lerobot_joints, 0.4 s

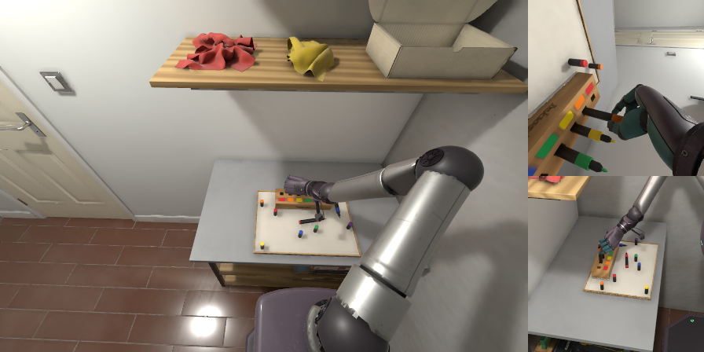R joints 38 62 35 106 -75 -24 -56, 606 50 133, 77 0 -64, -1 100 -1, 4, tips 15 33 124, 16 60 125, 6 44 67, -10 42 59, -22 40 54. Torso joints 786. Base. Camera 21 155 869, 65 2 -76, 3 -100 0
{"j1.pos": 38.1, "j2.pos": 61.7, "j3.pos": 35.5, "j4.pos": 106.3, "j5.pos": -75.1, "j6.pos": -24.4, "j7.pos": -55.9, "grip.pos": 4, "thumb_x.pos": 15.2, "thumb_y.pos": 32.9, "thumb_z.pos": 124.3, "index_x.pos": 15.8, "index_y.pos": 60.3, "index_z.pos": 125.4, "middle_x.pos": 6.2, "middle_y.pos": 44.0, "middle_z.pos": 66.6, "ring_x.pos": -10.0, "ring_y.pos": 41.7, "ring_z.pos": 59.2, "little_x.pos": -21.8, "little_y.pos": 40.1, "little_z.pos": 53.6, "t1.pos": 786.2, "forward.pos": 0.0, "left.pos": 0.0, "turn_left.pos": 0.0}

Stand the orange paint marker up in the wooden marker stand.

{"j1.pos": 37.1, "j2.pos": 64.9, "j3.pos": 33.8, "j4.pos": 104.9, "j5.pos": -73.4, "j6.pos": -25.8, "j7.pos": -59.2, "grip.pos": 0, "thumb_x.pos": 14.8, "thumb_y.pos": 37.7, "thumb_z.pos": 123.2, "index_x.pos": 16.6, "index_y.pos": 55.9, "index_z.pos": 123.3, "middle_x.pos": 6.2, "middle_y.pos": 44.1, "middle_z.pos": 67.1, "ring_x.pos": -10.0, "ring_y.pos": 41.7, "ring_z.pos": 59.5, "little_x.pos": -21.6, "little_y.pos": 40.0, "little_z.pos": 53.9, "t1.pos": 786.2, "forward.pos": -0.1, "left.pos": 0.0, "turn_left.pos": 0.0}
